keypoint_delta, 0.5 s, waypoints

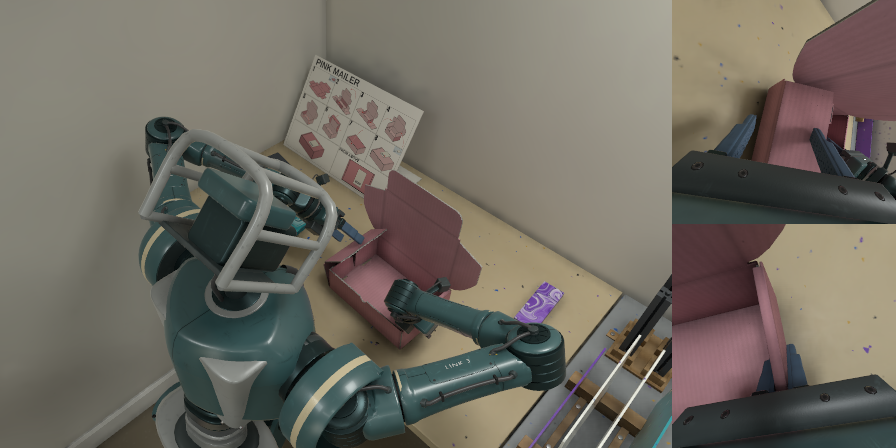R 210 1065 719, 34 89 31, 67 0 -74, 9. L 37 982 915, 69 73 -5, 55 -56 -61, 76. Base. Camera 1089, 0 71 70, 100 -1 0

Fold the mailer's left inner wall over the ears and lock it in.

R500501500504499497497499504 L524527475502497496497502501 B499500500
